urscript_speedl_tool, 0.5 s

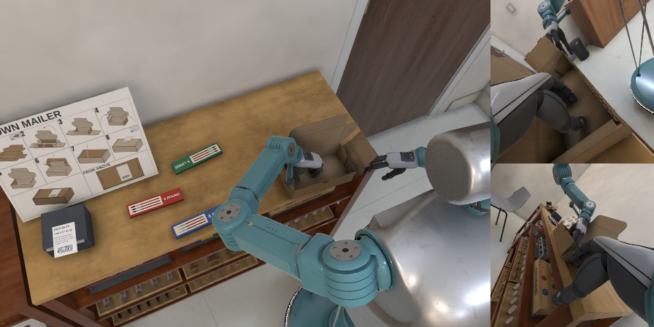R 455 1146 635, -50 87 2, -86 -50 4, 72, tips 15 -4 124, 21 83 126, 4 83 125. L 231 1147 622, 0 100 0, -94 0 -34, 36, tips 17 -20 124, 21 -70 125, 4 -71 125. Base. Camera 1964, 3 87 50, 100 -3 0

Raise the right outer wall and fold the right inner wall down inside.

speedl(in_tool([-0.028, 0.055, -0.019, 0.00, 0.14, -0.23]), a=5) # right
rq_move(136) # right
set_thumb([0.000, 0.047, 0.000]) # right
set_index([0.000, -0.028, -0.002]) # right
set_middle([0.000, -0.011, -0.002]) # right
speedl(in_tool([0.000, 0.000, 0.000, 0.00, 0.00, 0.00]), a=5) # left
rq_move(165) # left
set_thumb([0.000, 0.000, 0.000]) # left
set_index([-0.001, 0.000, 0.000]) # left
set_middle([0.000, 0.000, 0.000]) # left
set_base([0.000, 0.000, 0.000])
